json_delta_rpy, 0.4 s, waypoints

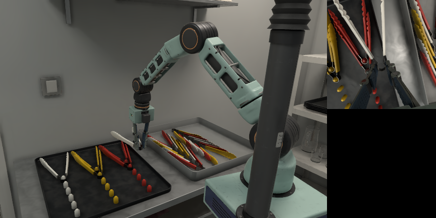R 561 219 101, 7 1 -100, 16 -99 0, 24. Base. Camera -447 525 614, 88 -36 -31, -37 -93 3

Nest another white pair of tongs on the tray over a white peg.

{"arm": {"position": {"x": -38.7, "y": 150.1, "z": 0.2}, "rotation": {"roll": 0.1, "pitch": -0.3, "yaw": 0.0}, "grip": 0.01}, "base": {"forward": -0.1, "left": 0.0, "turn_left": 0.0}}
